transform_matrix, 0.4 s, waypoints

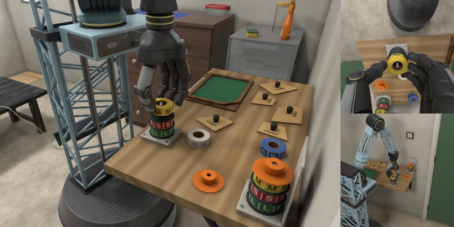R 448 -122 110, -1 0 -100, -9 100 0, 53, tips 0 -39 176, 30 35 178, 0 38 178, -30 35 178. Camera 834 -524 400, -57 64 -51, 75 66 0
matrix: -0.996 -0.090 -0.012 0.448 -0.090 0.996 0.003 -0.122 0.012 0.004 -1.000 0.110; gripper: 0.053; thumb: 0.000 -0.039 0.176; index: 0.030 0.035 0.178; middle: 0.000 0.038 0.178; ring: -0.030 0.035 0.178

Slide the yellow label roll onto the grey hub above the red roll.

matrix: -0.996 -0.090 -0.010 0.447 -0.090 0.996 0.001 -0.123 0.010 0.002 -1.000 0.095; gripper: 0.038; thumb: 0.000 -0.035 0.175; index: 0.030 0.034 0.178; middle: 0.000 0.032 0.177; ring: -0.030 0.034 0.178
